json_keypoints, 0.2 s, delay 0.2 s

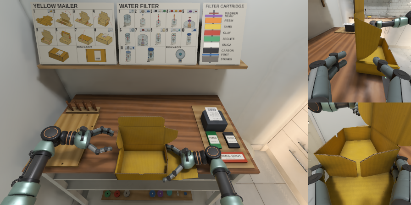R 455 -48 892, 3 96 -28, 100 -3 0, 126, tips 0 -85 139, 12 80 142, -12 79 144. L 508 213 993, 14 -93 -34, -99 -13 -5, 63, tips 0 41 145, 12 -39 146, -12 -39 146. Base. Head 0 41. Camera 137 1 1563, 75 0 -66, 0 -100 0
{"right": {"points": [451.9, -163.7, 925.0, 382.0, -46.4, 891.7, 528.1, -50.4, 891.7], "thumb": [0.0, -85.0, 139.2], "index": [11.5, 79.8, 142.2], "middle": [-11.5, 79.1, 143.8]}, "left": {"points": [490.9, 324.3, 1033.0, 466.8, 207.1, 990.6, 548.9, 218.0, 994.9], "thumb": [0.0, 40.9, 145.3], "index": [11.5, -39.2, 146.3], "middle": [-11.5, -39.2, 146.5]}, "base": [0.0, 0.0, 0.000], "head": [0.000, 0.720]}

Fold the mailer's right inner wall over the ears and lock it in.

{"right": {"points": [451.6, -163.9, 924.0, 381.7, -46.7, 891.1, 527.5, -50.6, 890.5], "thumb": [0.0, -56.0, 149.1], "index": [11.5, 67.6, 147.1], "middle": [-11.5, 41.0, 152.8]}, "left": {"points": [483.2, 340.4, 1016.6, 446.9, 222.4, 976.3, 545.3, 232.4, 980.1], "thumb": [0.0, 49.8, 145.3], "index": [11.5, -45.4, 146.3], "middle": [-11.5, -45.3, 146.5]}, "base": [0.1, -0.1, 0.000]}
